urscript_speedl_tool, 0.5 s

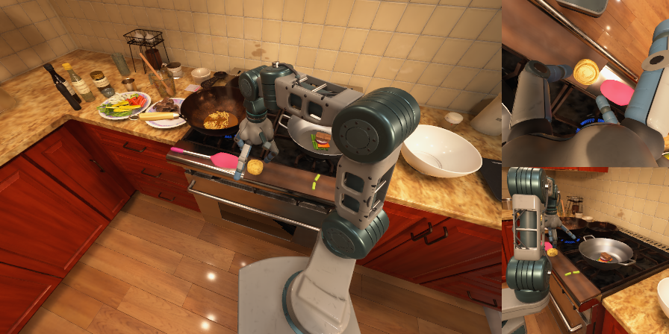R 17 510 472, 0 100 0, -88 0 48, 68, tips 0 -43 157, 124 0 138, 0 44 158, -124 0 138. Base. Camera 1530, 0 78 63, 100 0 0

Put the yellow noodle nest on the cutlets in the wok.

speedl(in_tool([0.005, -0.002, 0.026, -0.01, 0.00, 0.00]), a=5)
rq_move(147)
set_thumb([0.000, 0.000, 0.000])
set_index([0.000, 0.000, 0.000])
set_middle([0.000, 0.000, 0.000])
set_ring([0.000, 0.000, 0.000])
set_base([0.000, 0.000, 0.000])
